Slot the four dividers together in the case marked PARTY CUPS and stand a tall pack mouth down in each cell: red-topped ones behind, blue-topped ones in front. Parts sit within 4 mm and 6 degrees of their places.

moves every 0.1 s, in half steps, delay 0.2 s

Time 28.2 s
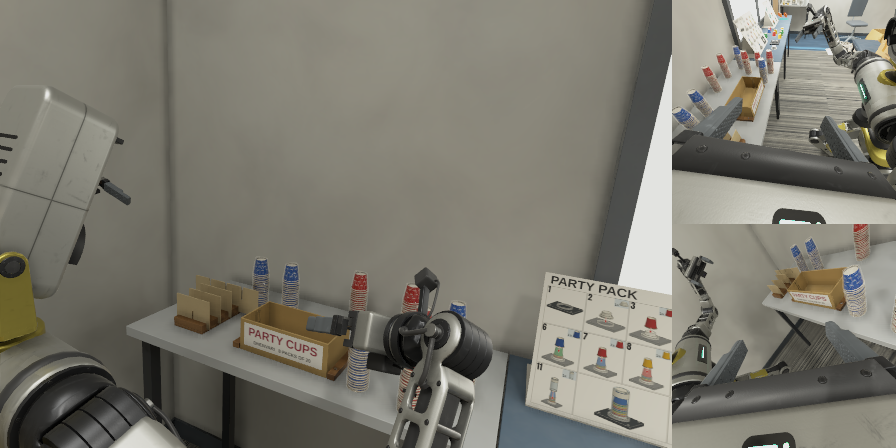C512 R509572393447536577584537541110e509608317 L379548471587537468458521412110e304588460

hold
R500498500 L500498500
R500490500e500490500 L500490500e500490500
R500480500e500480500 L500480500e499478498
R500470500e500470500 L500470500e499468498
R500462500e500462500 L500462500e501464502
R500452500e502454499 L500452500e506458505
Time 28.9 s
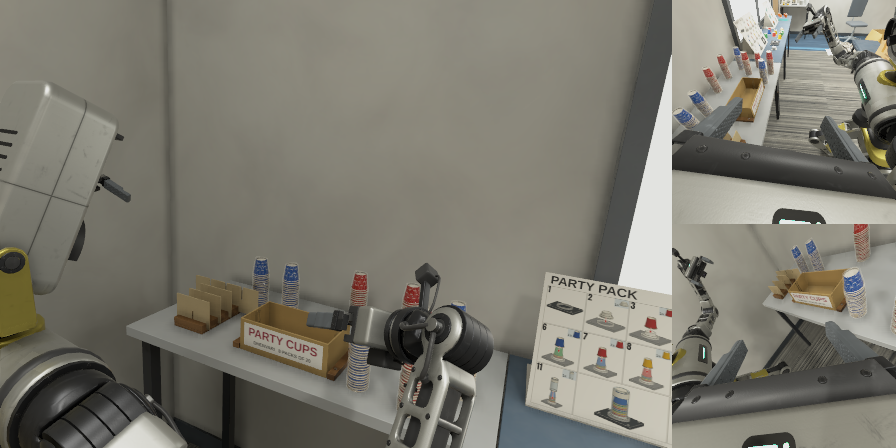C512 R509569393447536577584537541110e509604316 L379545471587537468458521412110e304584461

R500448500e503450498 L500448500e508456507
R500458500e502458499 L500458500e504460502
R500462500e500462500 L500464500e500464500
R500462500e500462500 L500462500e500462500
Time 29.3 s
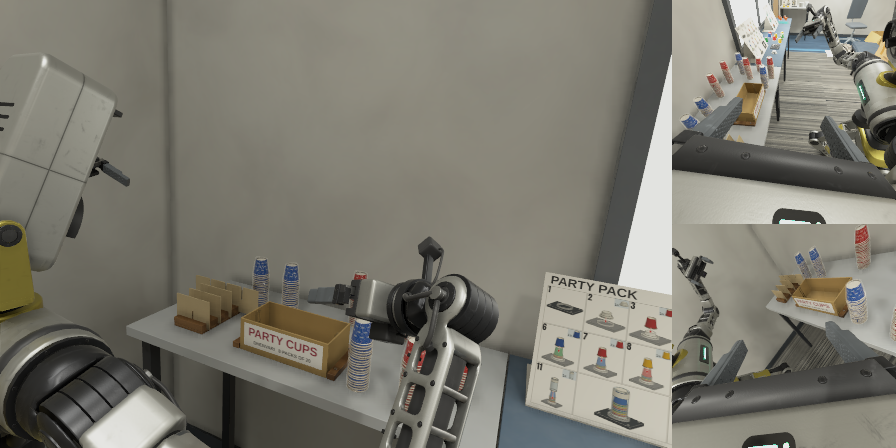C512 R509558393447536577584537541110e510594316 L379534471587537468458521412110e305575462

R500462500e500462500 L500462500e500460500
R500464500e498464501 L500464500e499462498
R500462500e498462501 L500460500e499460498
R500458500e500458500 L500456500e500456500
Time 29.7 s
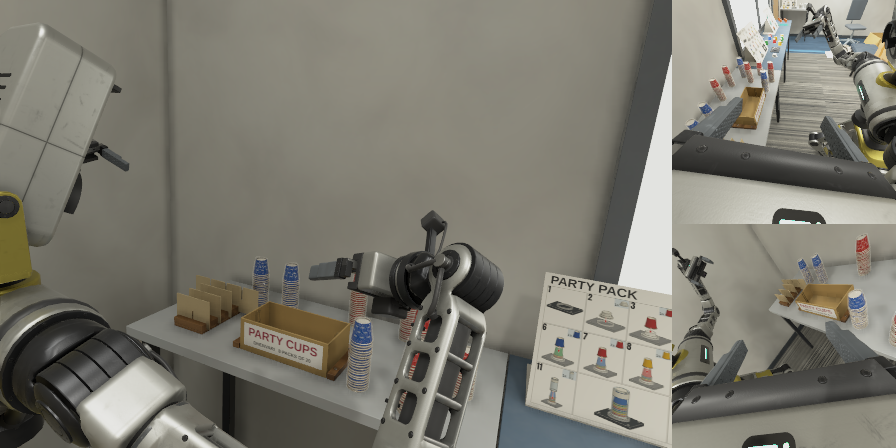C512 R509551393447536577584537541110e510588316 L379527471587537468458521412110e305568462

R500460500e500458500 L500458500e500458500
R500458500e500458500 L500460500e499458498
R500456500e500458500 L500458500e500458500
R500456500e500456500 L500456500e501458502
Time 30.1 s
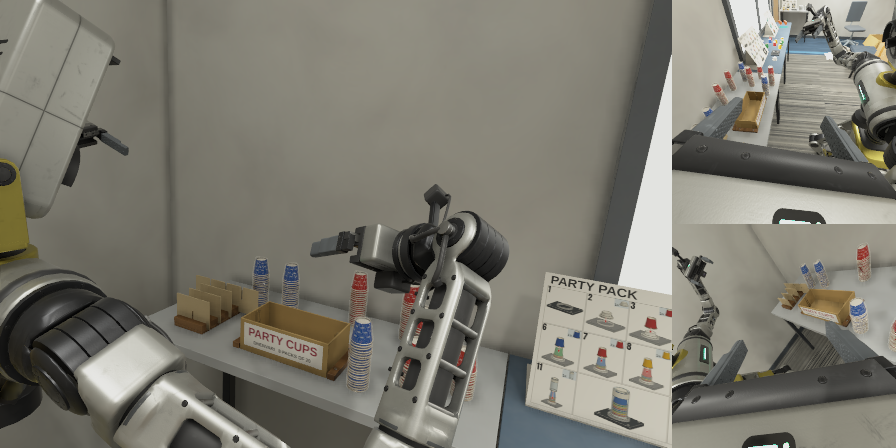C512 R509541393447536577584537541110e510577316 L379517471587537468458521412110e305557462

R500458500e500458500 L500458500e500456500
R500458500e500458500 L500458500e499458498
R500456500e500458500 L500456500e500458500
R500458500e500458500 L500458500e499458498
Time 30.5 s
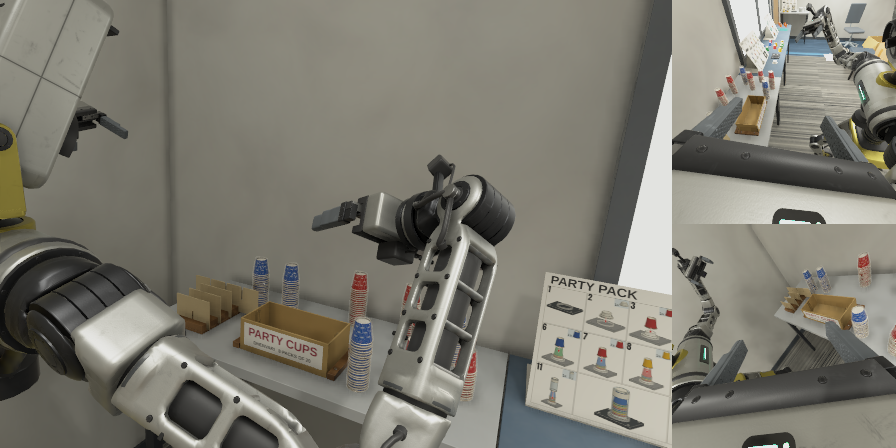C512 R509533393447536577584537541110e510569316 L379509471587537467458521412110e305550462

R500462500e500462500 L500462500e499460498
R500464500e500464500 L500464500e500462500
R500462500e500462500 L500462500e500464500
R500462500e500462500 L500462500e500462500
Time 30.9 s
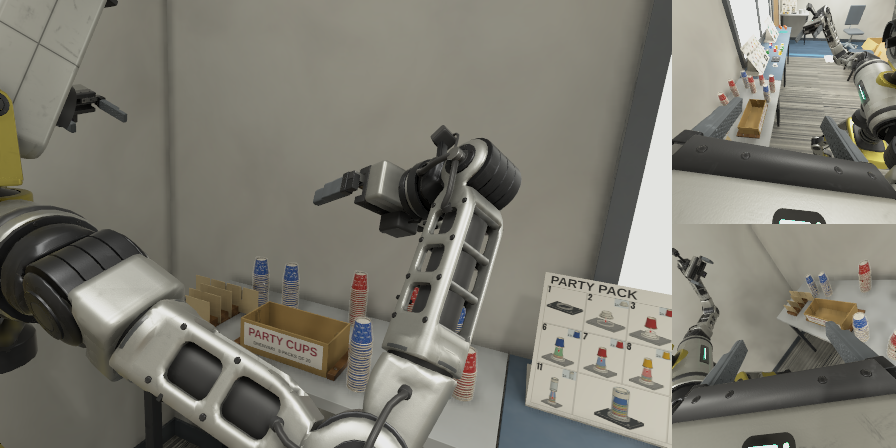C512 R509524393447536577584537541110e510561316 L379500471587537468458521412110e305541461

R500466500e498466501 L500466500e498464497
R500474500e497472502 L500474500e491466492
R500484500e497482502 L500484500e491476492
R500494500
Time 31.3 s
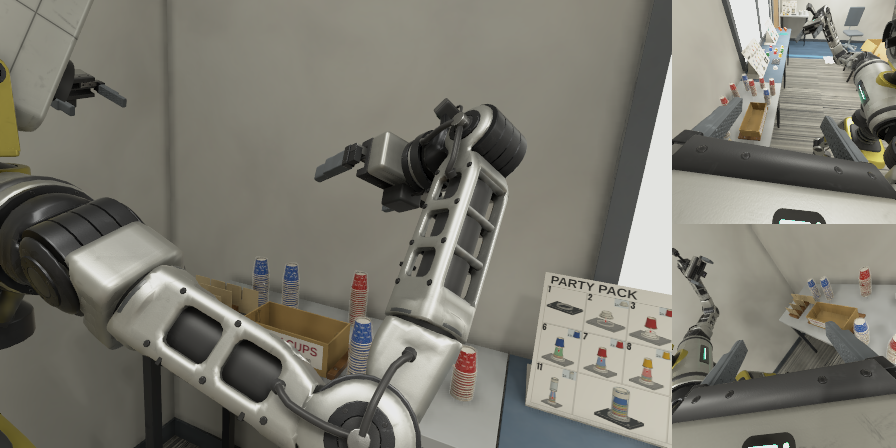C512 R509516393447536577584537541110e510553316 L379492471587537468458521412110e305533461

hold
hold
hold
L500498500
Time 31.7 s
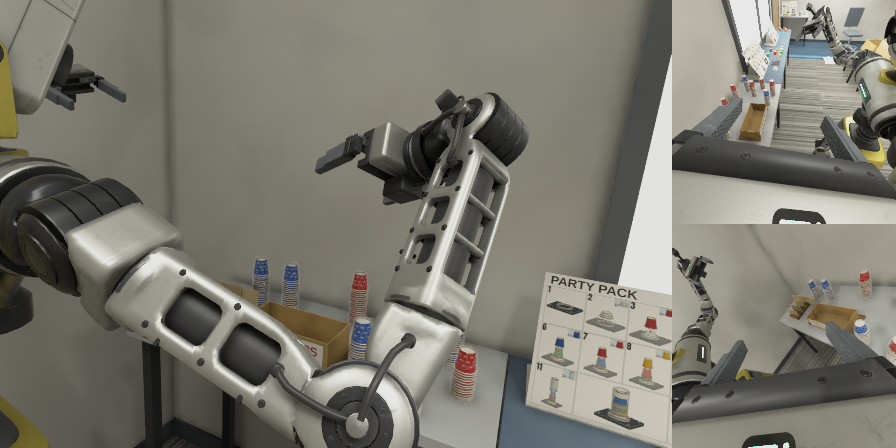C512 R509514394447536577584537541110e509551317 L379490471587537468458521412110e303530460

B501500500
B508500500
B521500500
B535500500
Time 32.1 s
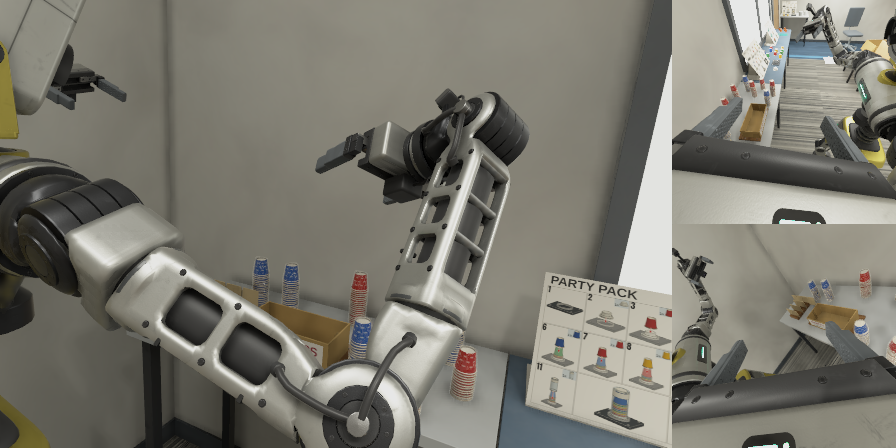C512 R509514394447536577584537541110e509550317 L379490472587537468458521412110e304530461

B547500500
B555500500
B560500500
B561500500
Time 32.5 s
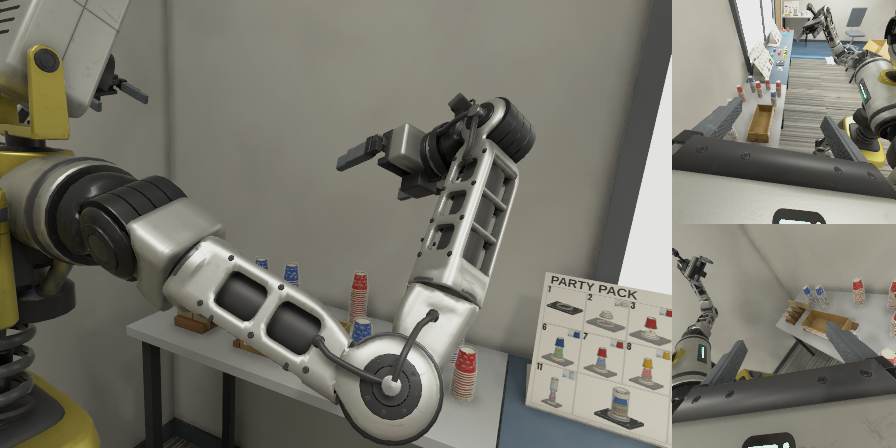C512 R520514410447536577584536540110e520550333 L389490488587537468458521412110e314530477

B559500500
B553500500
B543500500
B531500500
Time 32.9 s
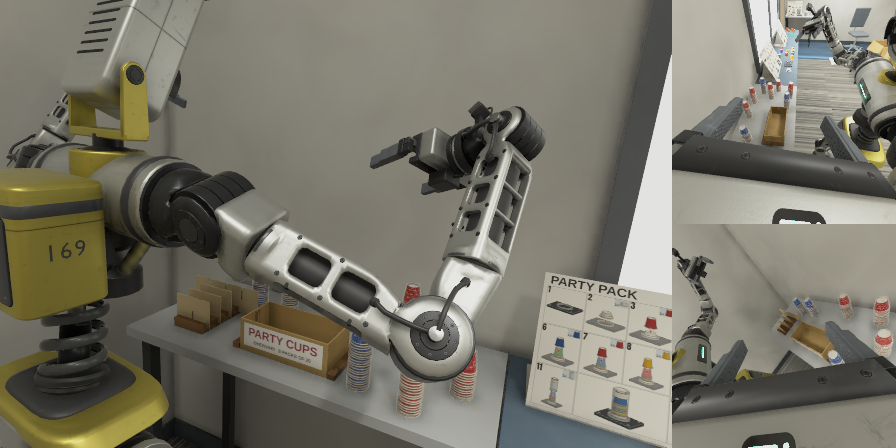C512 R534514432447536577584537540110e533550355 L403490510587537467458521412110e328530499

B518500500
hold
hold
hold
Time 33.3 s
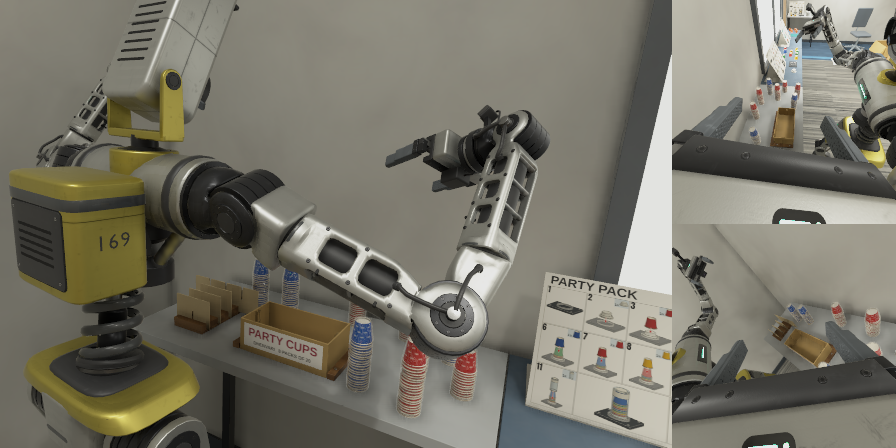C512 R539514440447536577584537541110e538550363 L408490518587537467458521412110e333530507

hold
hold
hold
hold
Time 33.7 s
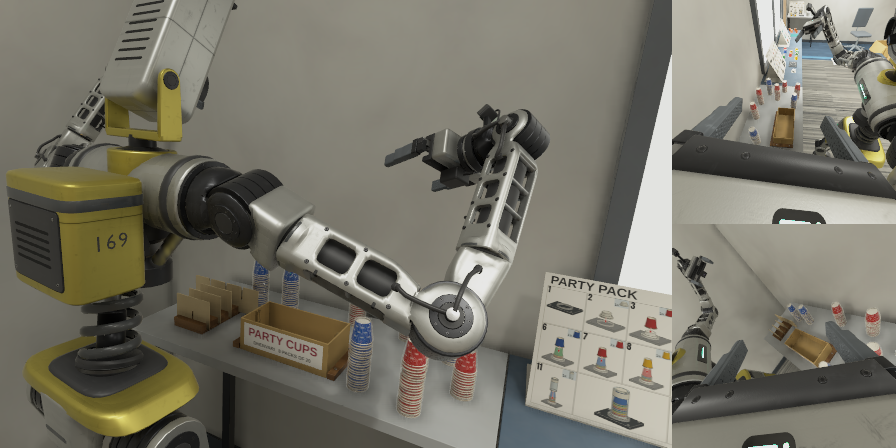C512 R538514439447536577584537540110e538550362 L408490517587537468458521412110e333530506

R507514512496502498460 L502518503501500504460
R515530526491506495460 L509538508502500509460
R524552544484510489476 L515566513503498513460
R531568560480514487500 L518590517503498518460
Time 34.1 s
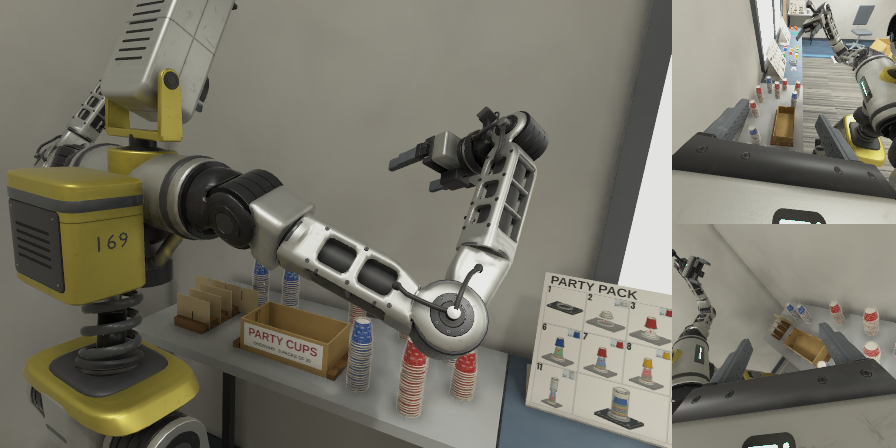C512 R539516441448538577585537539078e538550362 L408493518586539468458520412078e332530506

R537578570478516484500 L519604521504498522500
R541582572477516483500e516462511 L520608523506498524500
R542584571475516484500e518480534 L523608523506498524500
R542584571475518484500e518506557 L522608521506498524500
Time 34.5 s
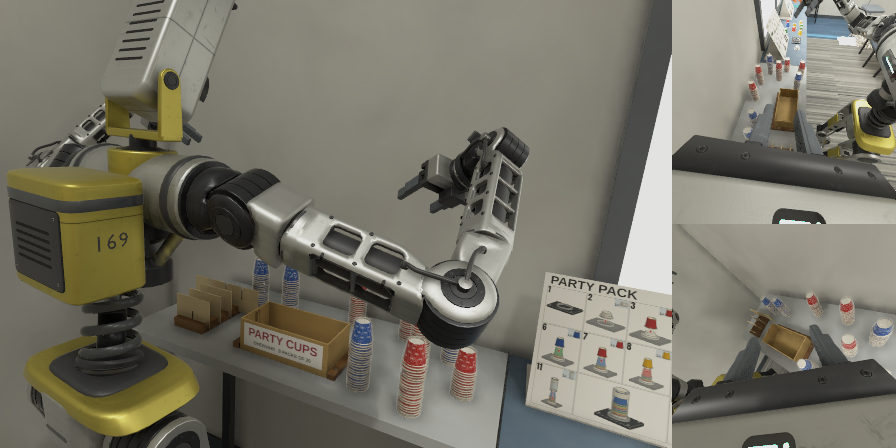C512 R547533456462557573592532523069e541542363 L413515522579553470456516412029e329534503

R542582574477518483500 L520610523506496524500
R540582575477518483500 L520610523506496524500
R541580572475518484500 L520608523506498524500
R541582572475516484500 L520608523506498524500
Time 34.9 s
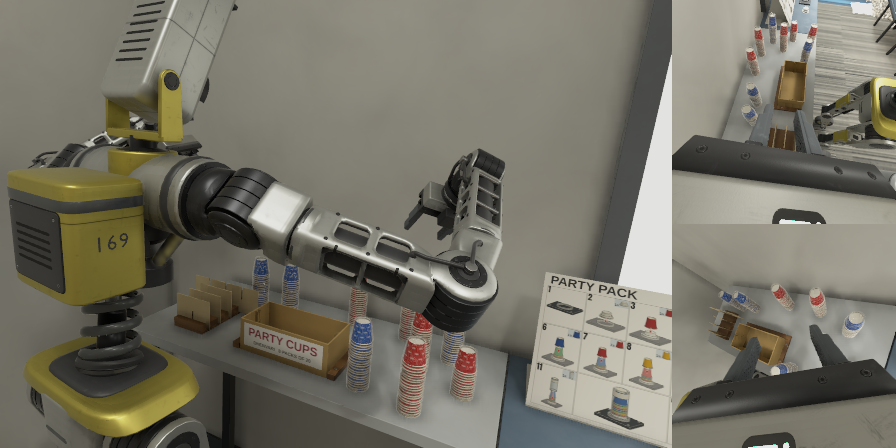C512 R555549470476571566597524508069e543544373 L417536526571566474456512411029e329537503

R541582572477516483500 L520608523506498524500
R539580571477518483500 L520608523506498524500
R538576569477518483500 L520608523506496524500
R535570564478516484500 L517608522507496522500
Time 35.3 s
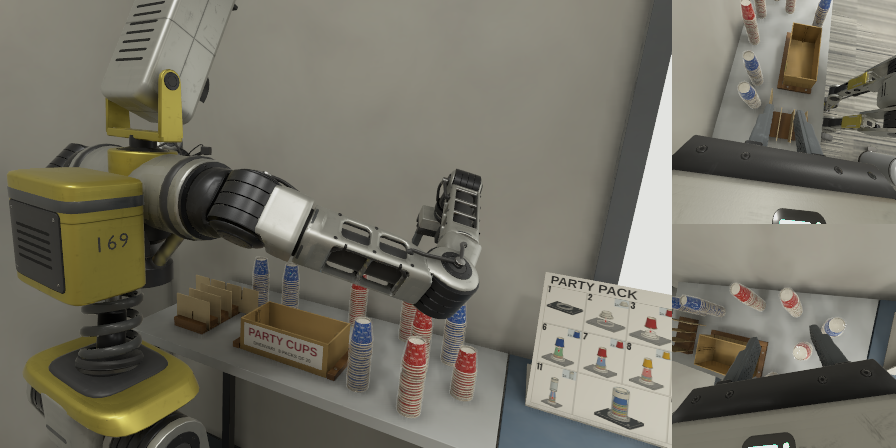C512 R564569487495585552599511491069e544549396 L422563532556579477454507411029e335545506

R528554549483512488500 L517606522507498522500
R518536534488508491500 L519606521506498524500
R511518517 L519602521504498522500
L517594519505496519500
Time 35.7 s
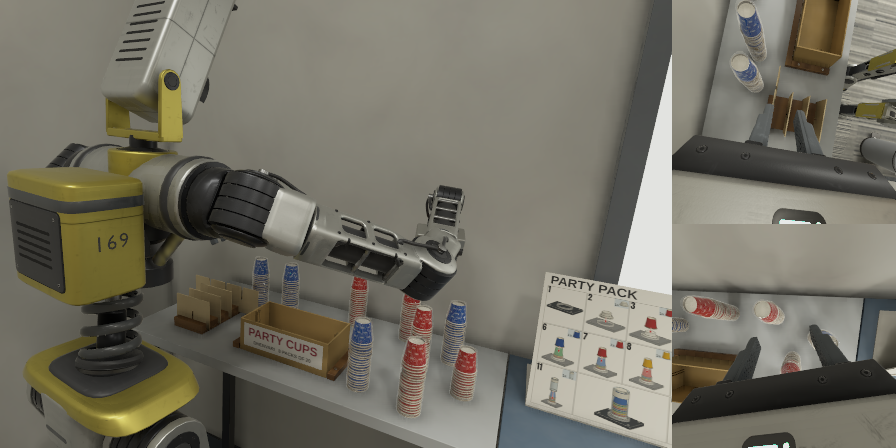C512 R570581497506591540598502482069e541549409 L425584536544588481455504411029e341550507

L512572516505498516500
L507546509503498510500
L504522505502500506500
L501508502501500502500
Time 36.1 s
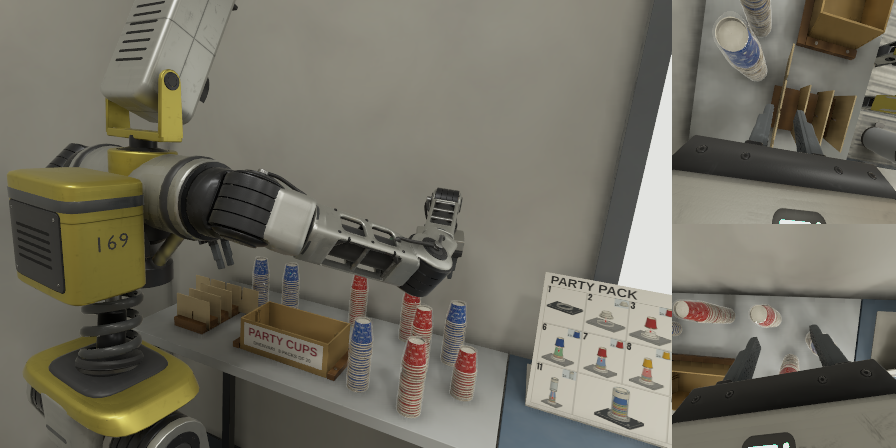C512 R571582498507592539598500481069e540549412 L429602540532594484456500410029e351557509

hold
hold
L500498500
hold
hold
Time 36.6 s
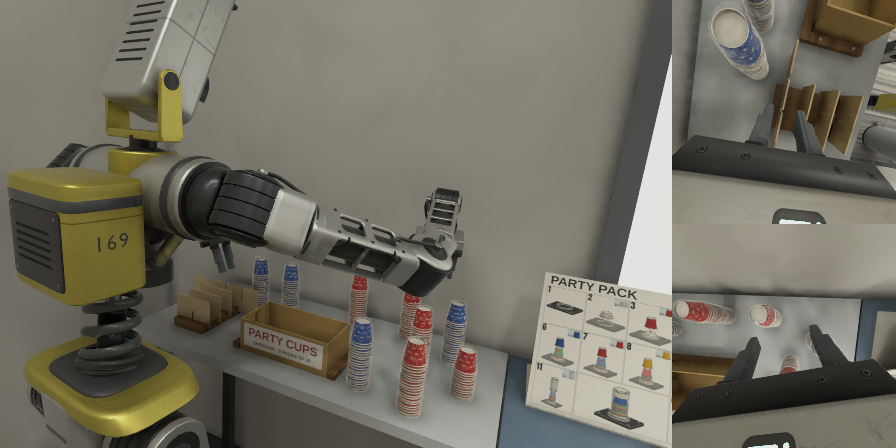C512 R571582498507592539598500481069e540549412 L429603540531594485456500410029e352558510

L499498498
hold
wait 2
L503514500
L504530499
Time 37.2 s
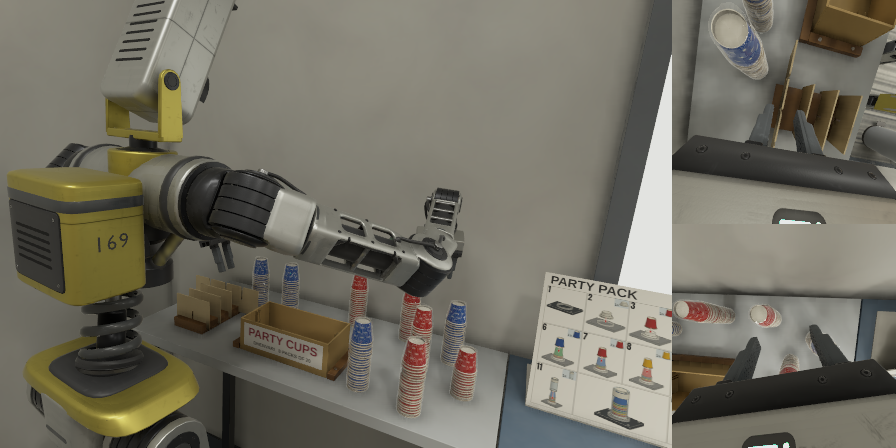C512 R571582498507592539598500481069e540549412 L429603540531594485456500410029e351558509

L503548498
L502558499
L502556499
L500546500
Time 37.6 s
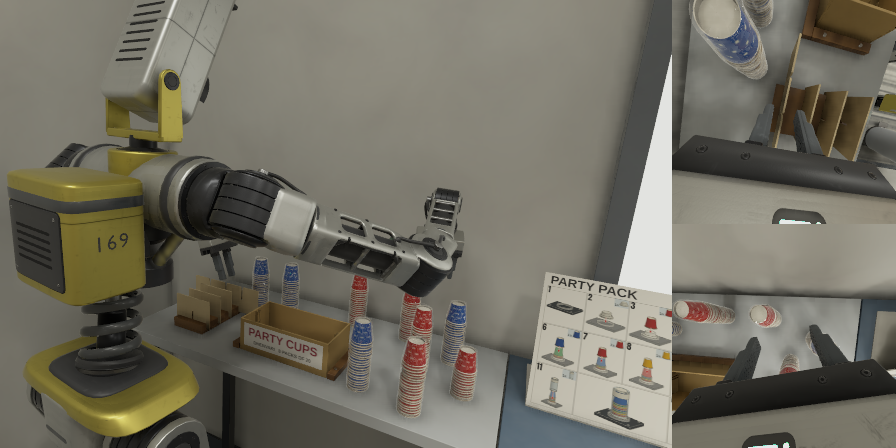C512 R571582498507592539598500481069e540549412 L430612540531594485456500410029e352561508

L500534500
L500526500
L500514500
hold
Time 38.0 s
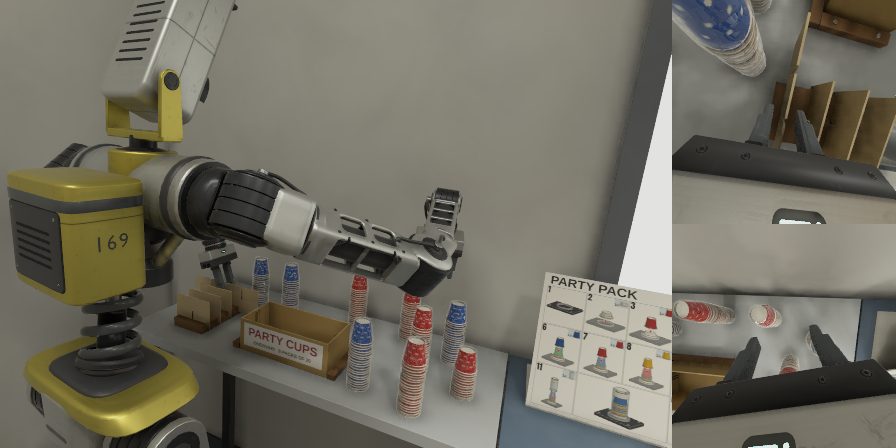C512 R571582498507592539598500481069e540549412 L430620540531594485456500410029e353563507

L500500500
L500500500500500500470
hold
hold
hold
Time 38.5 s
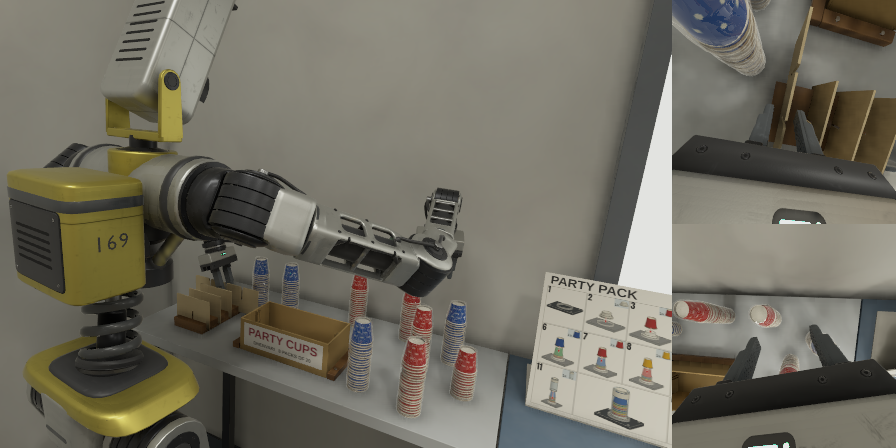C512 R571582498507592539598500481069e540549412 L430621540531594485456500410010e354564507

hold
hold
L500484500
L500468500
L500450500
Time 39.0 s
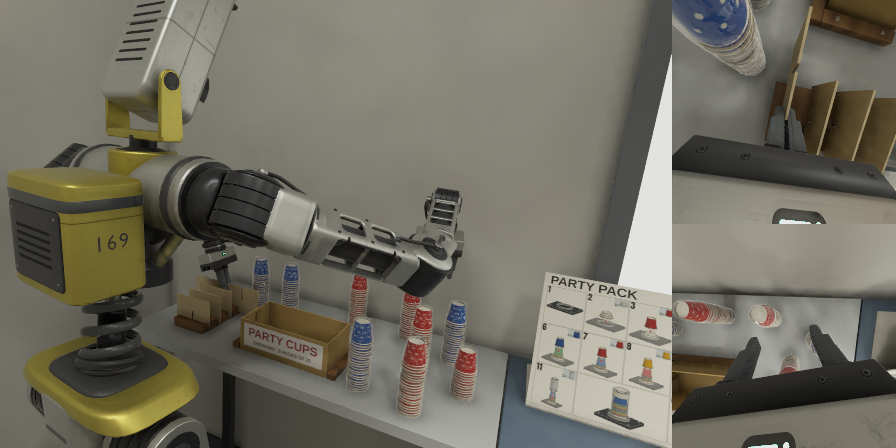C512 R571582498507592539598500481069e540549412 L430621540531594485456500410003e353563507

L500434500
L500416500
L502406496
L521418478
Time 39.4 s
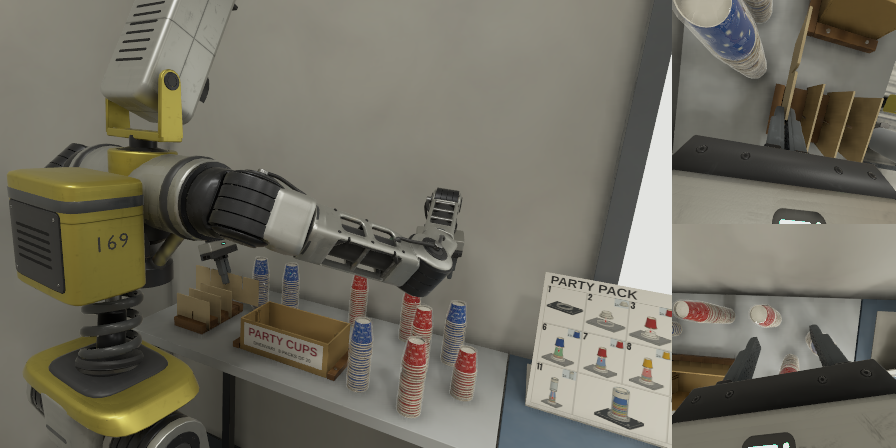C512 R571582498507592539598500481069e540549412 L429609540531594485456500410003e352558509

L542442460499500498500
L562474439
L571496432499500498500
L575506427498500497500
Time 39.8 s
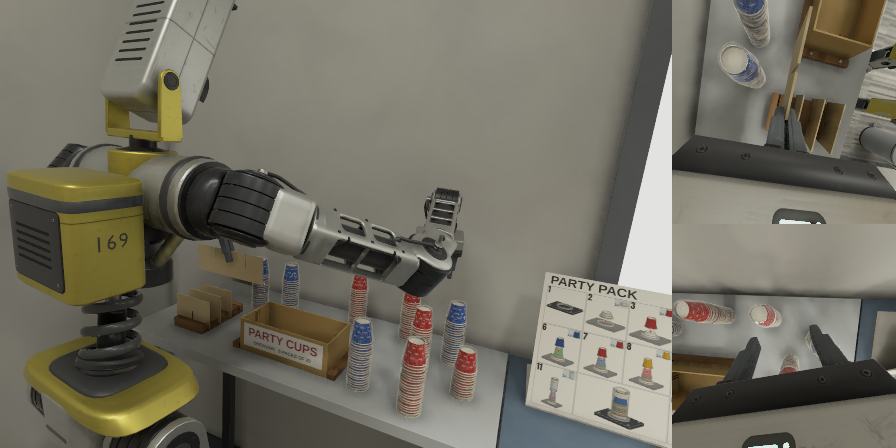C512 R571582498507592539598500481069e540549412 L436593534532594485457500410003e356556512

L577506426
L577504426
L575504427500500497500
L575506427499500496500
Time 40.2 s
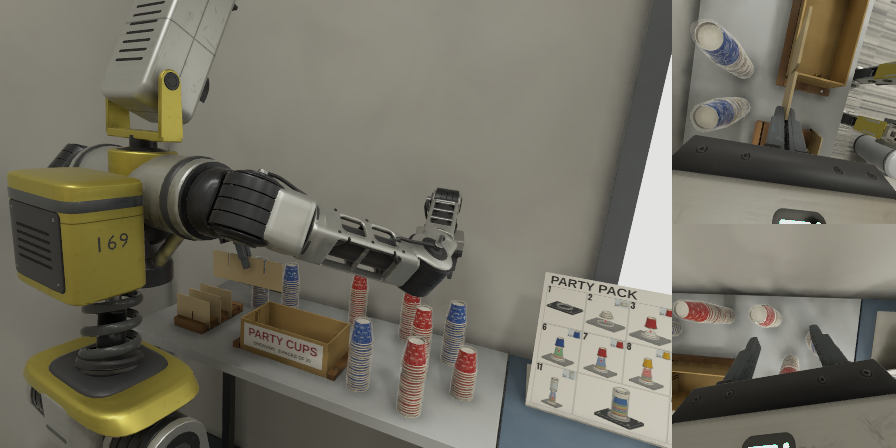C512 R571582498507592539598500481069e540549412 L450594520533593484456500410003e364560512

L575506427
L575504427499500498500
L573504428499500498500
L571504432e573518477
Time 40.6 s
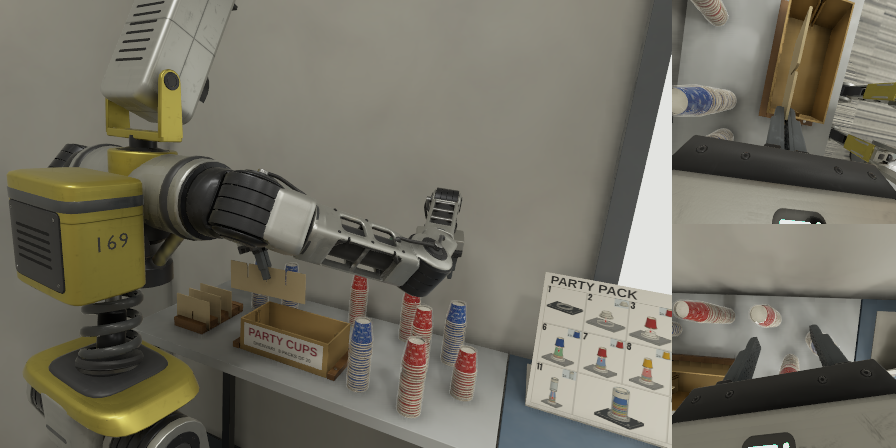C512 R571582498507592539598500481069e540549412 L469595502534592483456500410003e383565511

L565504437499500496500
L550504451
L533502467
L516500485
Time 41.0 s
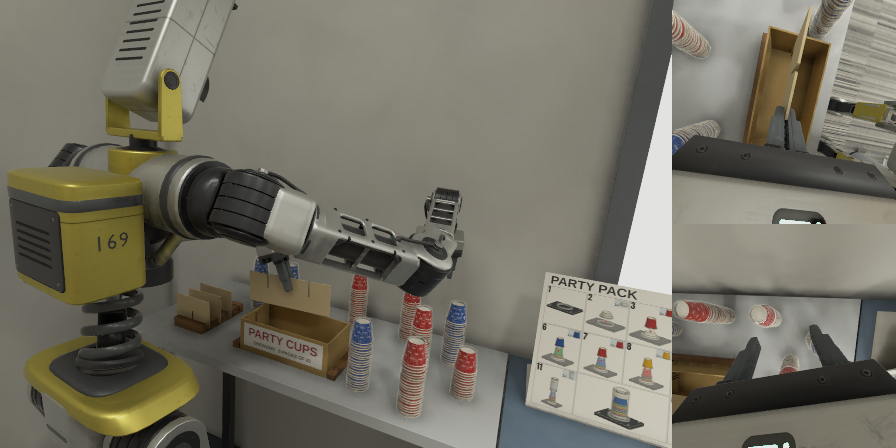C512 R571582498507592539598500481069e540549412 L482596489535592483456500410003e394568507

hold
L500500500
hold
hold
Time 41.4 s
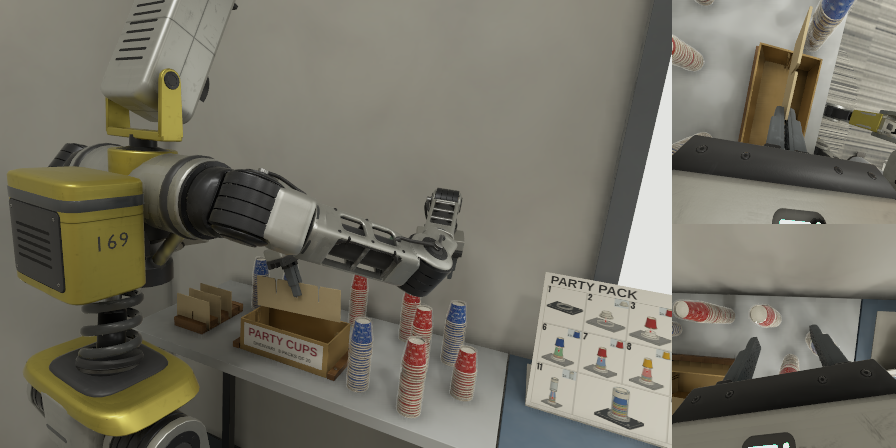C512 R571582498507592539598500481069e540549412 L487596485536592483457500410003e399568506

hold
hold
L500502500
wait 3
L500500503
L501502504
L501508504
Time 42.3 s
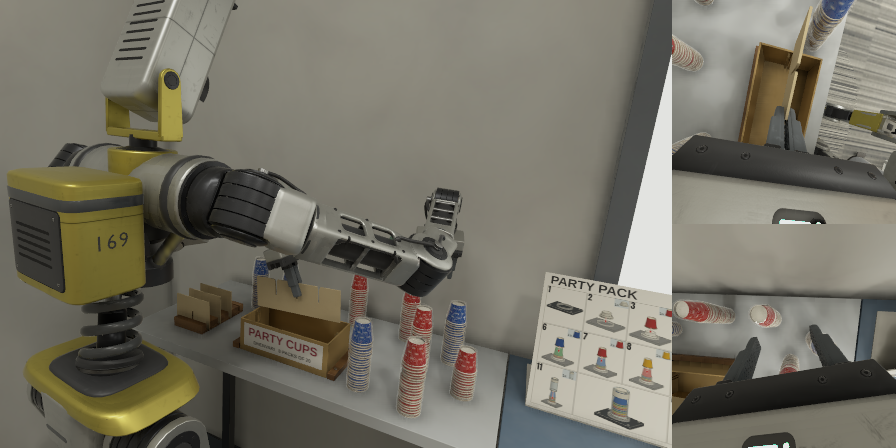C512 R571582498507592539598500481069e540549412 L486597485536592483456500410003e399568506

L500518503
L497522502
L496522501
L496522501
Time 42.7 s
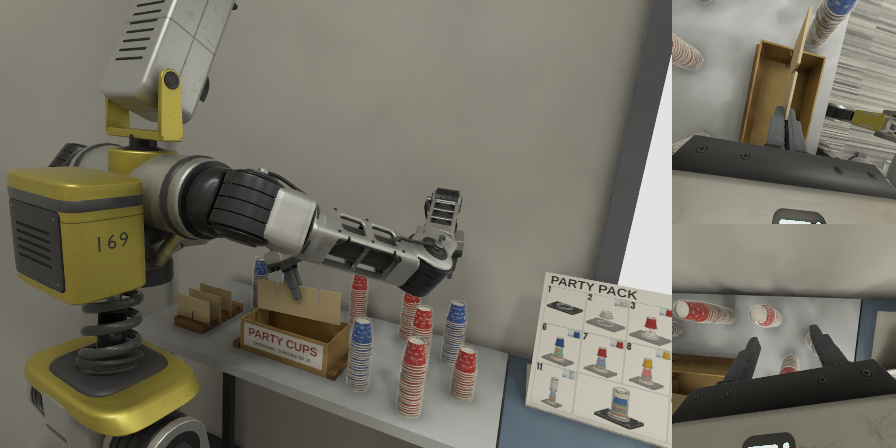C512 R571582498507592539598500481069e540549412 L486600486536592483456500410003e398569505

L497524502501502502500
L498528501501502504500
L502536499502500506500
L502542499503500508500
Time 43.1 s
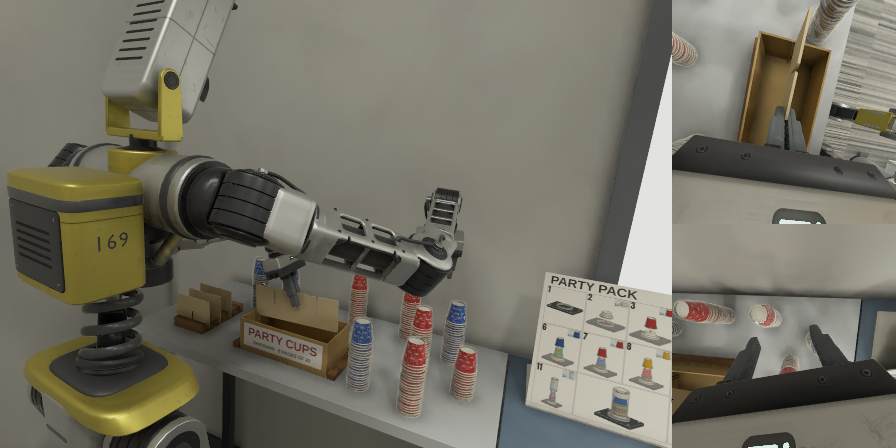C512 R571582498507592539598500481069e540549412 L486605486535592483456500410003e397571505

L502548499504500505500
L502550499502500503500
L500548500
L500540500
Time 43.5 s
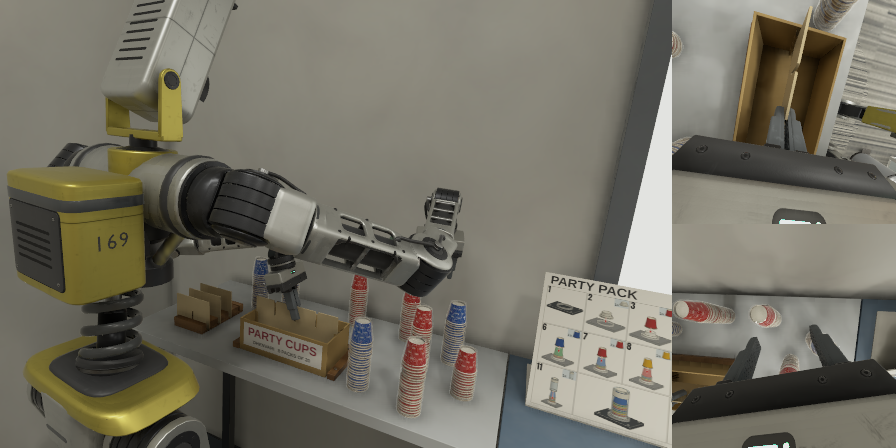C512 R571582498507592539598500481069e540549412 L486614486531594484456500410003e398572503

L500530500
L500518500
L500508500
L500504500
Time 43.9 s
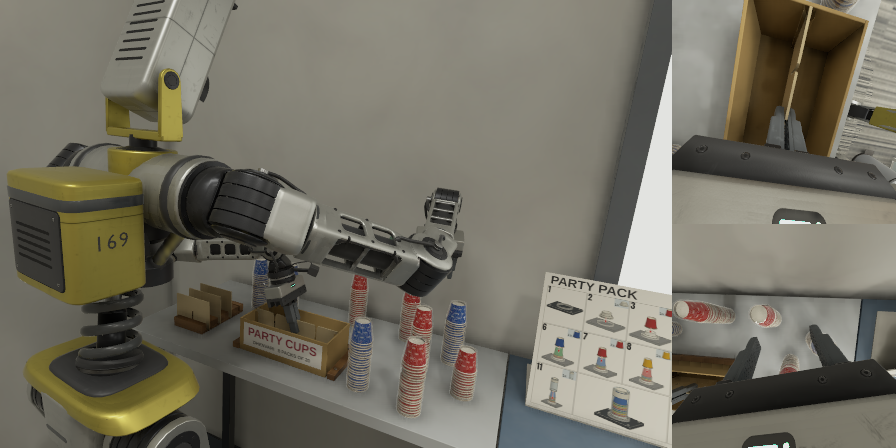C512 R571582498507592539598500481069e540549412 L486622486531594485456500410003e397575501

hold
hold
L500502500500500500527
hold
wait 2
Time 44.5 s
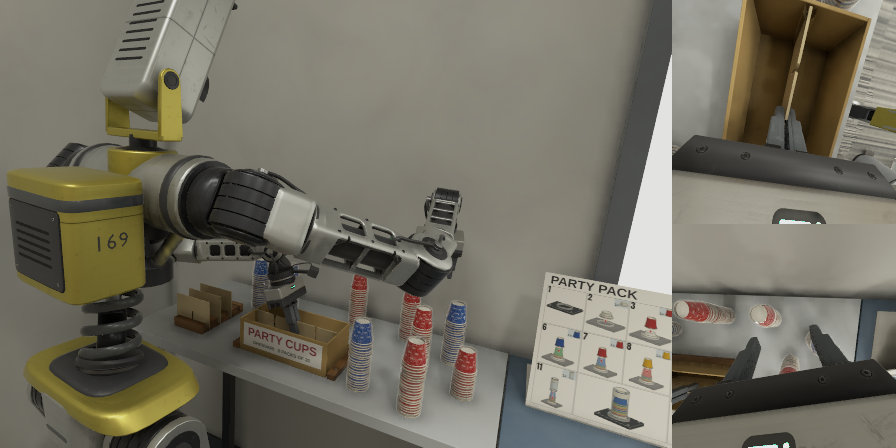C512 R571582498507592539598500481069e540549412 L486622486531594485456500410010e397575501

L500490500
L500474500
L500450503
L498424501
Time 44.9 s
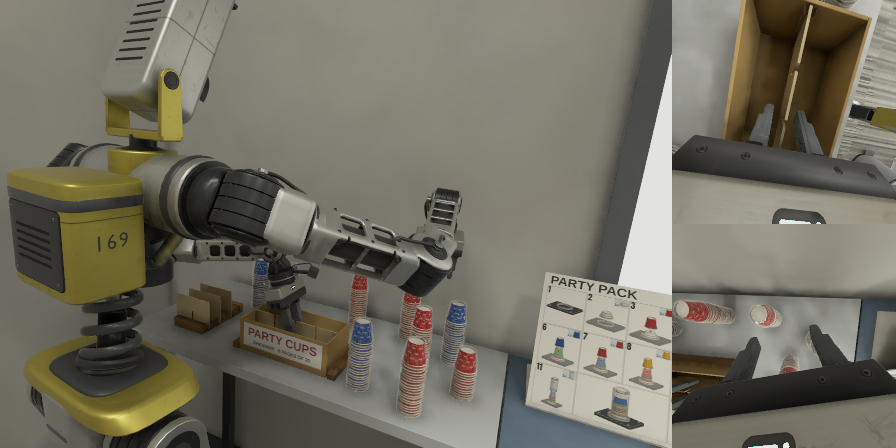C512 R571582498507592539598500481069e540549412 L486621486531594485456500410030e397574501

L481420512e493480521
L454438533
L430462549
L417484556
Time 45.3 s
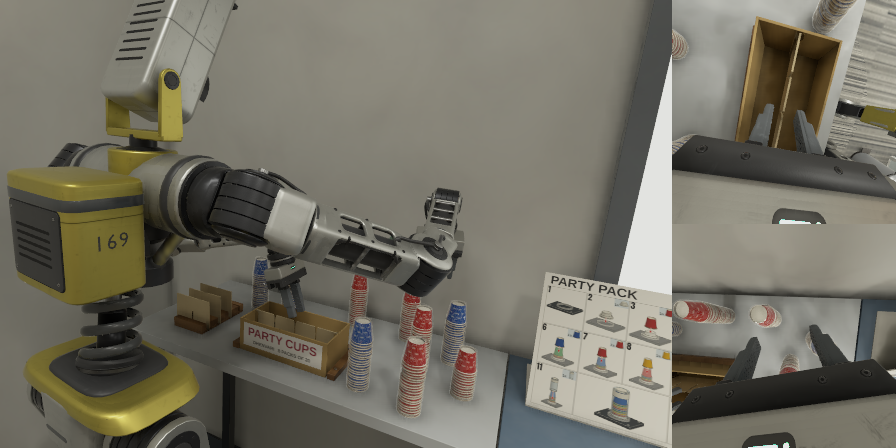C512 R571582498507592539598500481069e540549412 L485608487531594485456500410030e397571505

L412498560500500503500
L412500560
L412500560
L411500561
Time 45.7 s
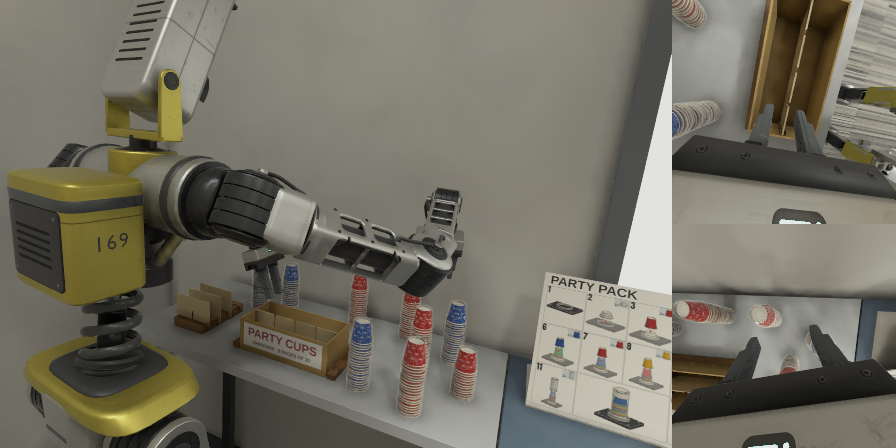C512 R571582498507592539598500481069e540549412 L465603500531594485456500410030e376567510

L411500561
L411500561
L412500560
L412500560
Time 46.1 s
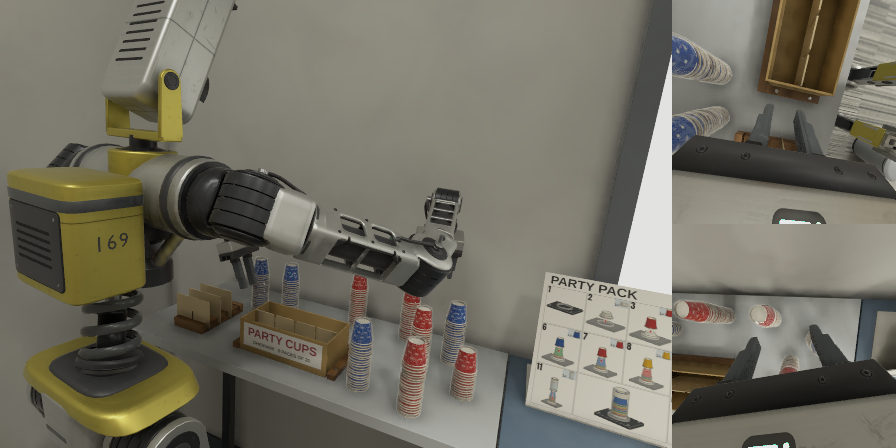C512 R571582498507592539598500481069e540549412 L446603513530594485456500410030e357561510

L412500560501498502500
L417500559
L431500548
L450500534
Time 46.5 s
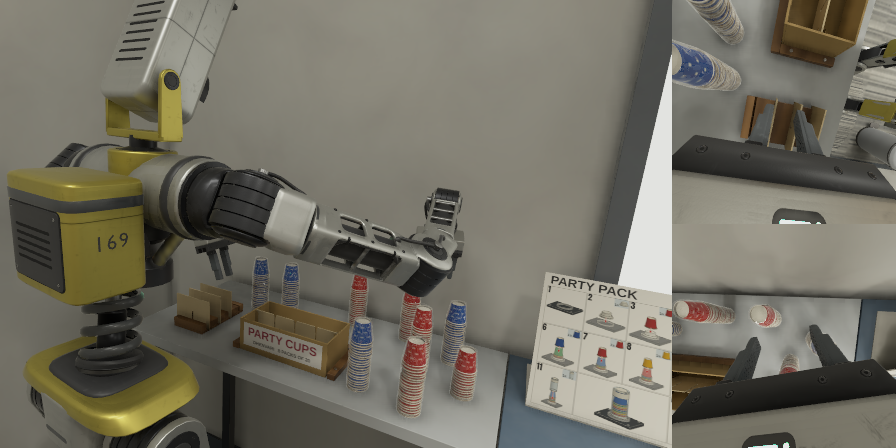C512 R571582498507592539598500481069e540549412 L427602526530594486457500410030e342554507

L472500519
L489500509
hold
hold
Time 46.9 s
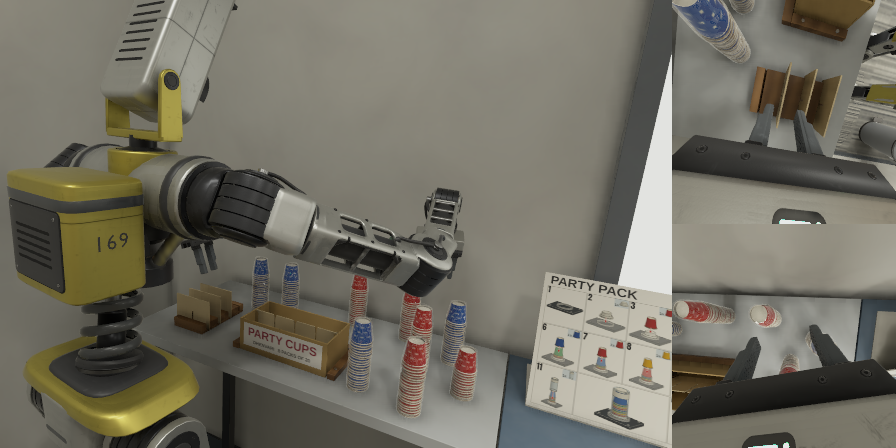C512 R571582498507592539598500481069e540549412 L417602533530594486457500410030e338551505

hold
L502514499
L502532499
L502550499
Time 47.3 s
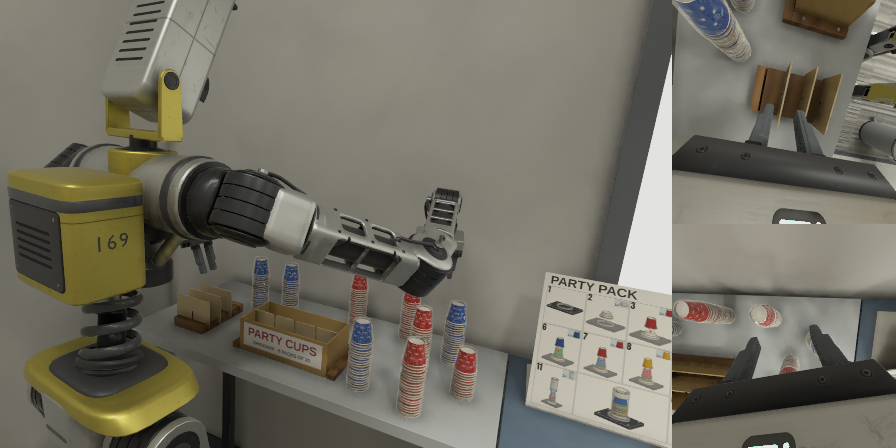C512 R571582498507592539598500481069e540549412 L418603533530594486457500410030e338551505

L503560500500502500500
L501558502
L500548500
L500538500
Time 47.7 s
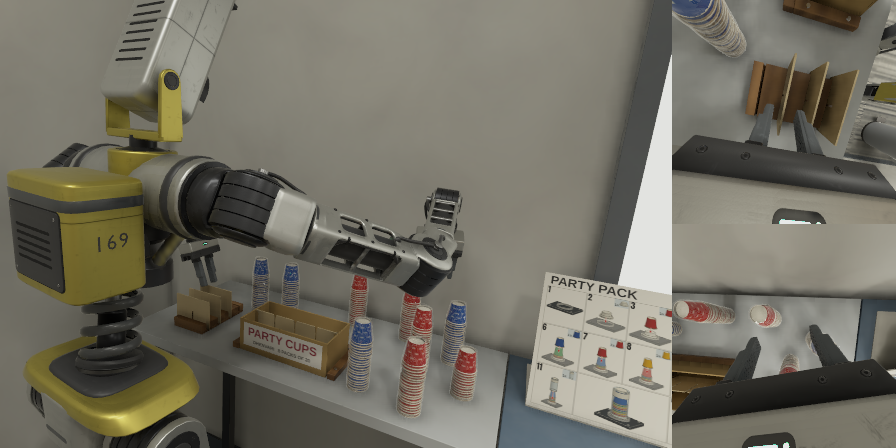C512 R571582498507592539598500481069e540549412 L418615533530594485456500410030e340555504

L500528500
L500514500
hold
hold
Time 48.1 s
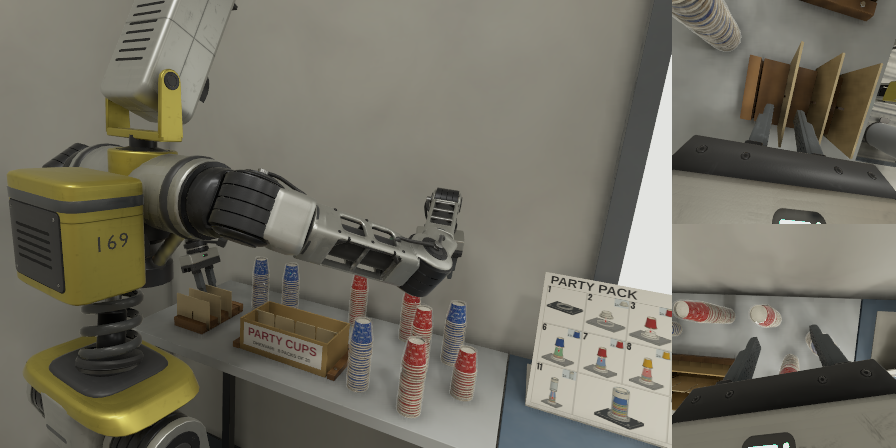C512 R571582498507592539598500481069e540549412 L418621533530594485456500410030e341558504

L500500500501500502470
hold
hold
hold
hold
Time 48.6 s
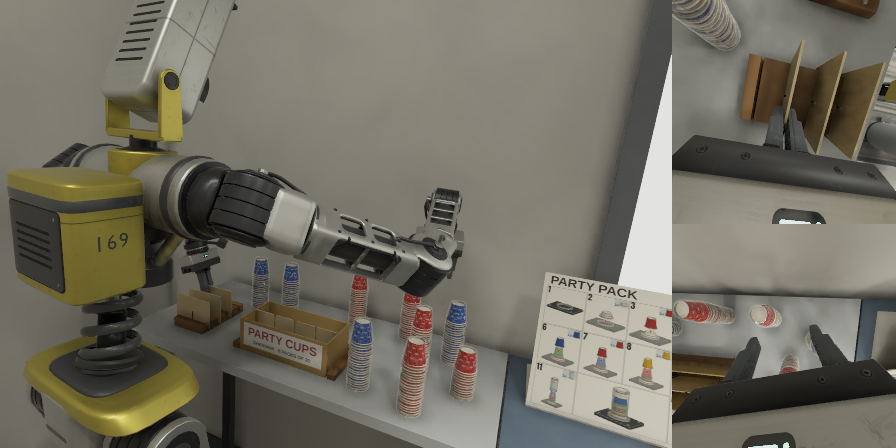C512 R571582498507592539598500481069e540549412 L418621533529595486456500410002e341558504

hold
L500484500
L500466500
L500446500
L500432500
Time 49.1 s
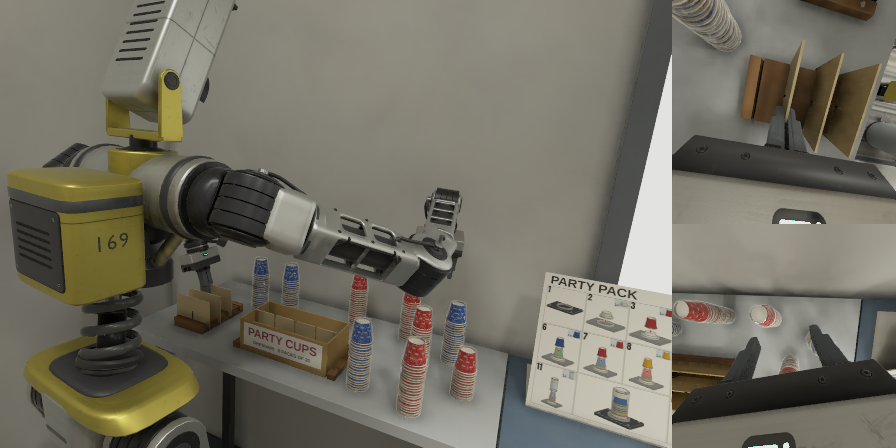C512 R571582498507592539598500481069e540549412 L418619533529595486456500410002e341557504

L501414502499498498500
L503406500499494498500
L514422492499482498500
L530448480500470497500
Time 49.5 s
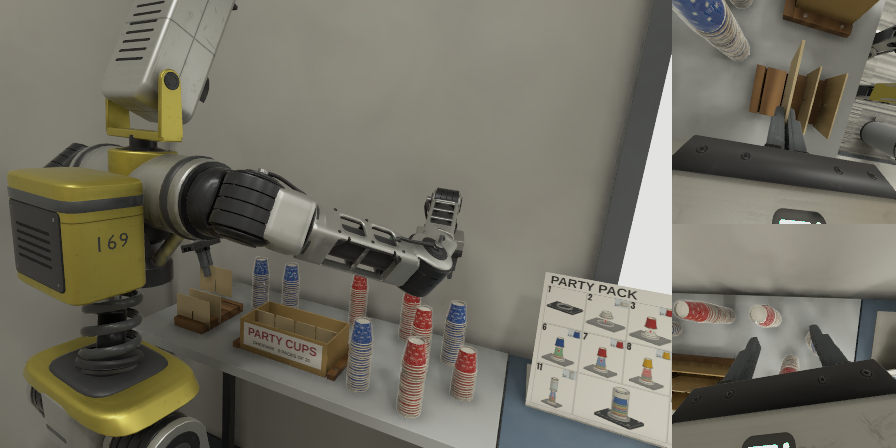C512 R571582498507592539598500481069e540549412 L418603533530594486457500410002e339552505

L547476466500464497500
L561494455500464497500
L569504449500464497500
L569504449502462496500
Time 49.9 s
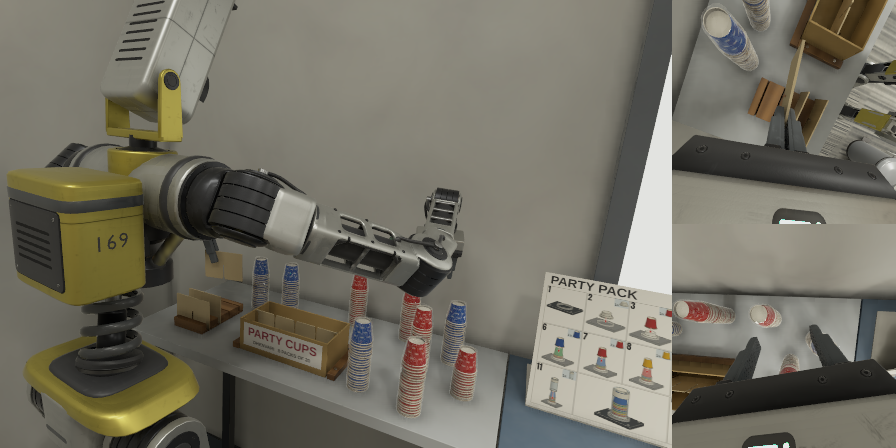C512 R571582498507592539598500481069e540549412 L427594526534594494481501402002e341551507

L568504447500462497500
L566504449500464497500
L568504450500464497500
L568504450502464496500e580548499
